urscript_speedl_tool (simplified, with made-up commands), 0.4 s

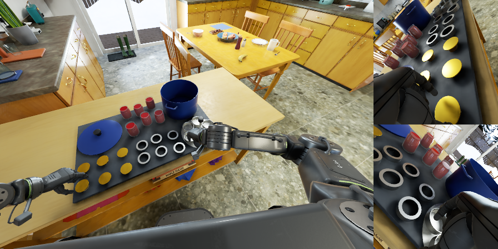R 30 489 275, 0 100 0, -54 -1 84, 31, tips 13 10 105, 13 70 106, 5 37 62, -9 34 55, -18 33 50. L -417 530 126, 1 100 1, -54 2 -84, 31, tips 13 -10 105, 13 -70 106, 5 -37 62, -8 -34 55, -18 -33 50. Base. Camera 583, 0 78 62, 100 0 0

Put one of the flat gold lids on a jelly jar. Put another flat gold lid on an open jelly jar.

right: speedl(in_tool([0.219, 0.081, 0.029, 0.00, 0.00, -0.45]), a=5)
right: rq_move(139)
right: set_thumb([0.000, 0.000, 0.000])
right: set_index([0.000, 0.000, 0.000])
right: set_middle([0.000, 0.000, 0.000])
right: set_ring([0.000, 0.000, 0.000])
right: set_little([0.000, 0.000, 0.000])
left: speedl(in_tool([0.000, 0.000, 0.000, 0.00, 0.00, 0.00]), a=5)
left: rq_move(139)
left: set_thumb([0.000, 0.000, 0.000])
left: set_index([0.000, 0.000, 0.000])
left: set_middle([0.000, 0.000, 0.000])
left: set_ring([0.000, 0.000, 0.000])
left: set_little([0.000, 0.000, 0.000])
set_base([0.000, 0.000, 0.000])
